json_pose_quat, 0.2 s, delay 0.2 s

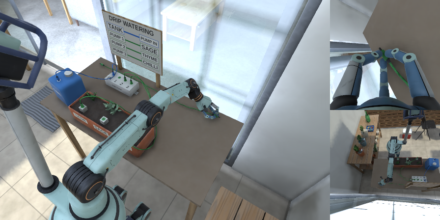R 710 -230 816, 16 -70 -70, -15 68 -72, 11, tips 0 -16 147, 13 1 144, -11 2 144. Base. Camera -136 -432 1855, 53 35 -77, 55 -83 0
{"arm": {"position": [0.710, -0.230, 0.816], "rotation": [0.043, -0.099, 0.915, -0.388], "gripper": 0.011, "thumb": [0.000, -0.016, 0.147], "index": [0.013, 0.001, 0.144], "middle": [-0.011, 0.002, 0.144]}, "base": [0.000, 0.000, 0.000]}

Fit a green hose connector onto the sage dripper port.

{"arm": {"position": [0.703, -0.249, 0.872], "rotation": [0.136, -0.041, 0.940, -0.309], "gripper": 0.000, "thumb": [0.000, -0.013, 0.146], "index": [-0.004, -0.001, 0.135], "middle": [0.004, -0.002, 0.135]}}
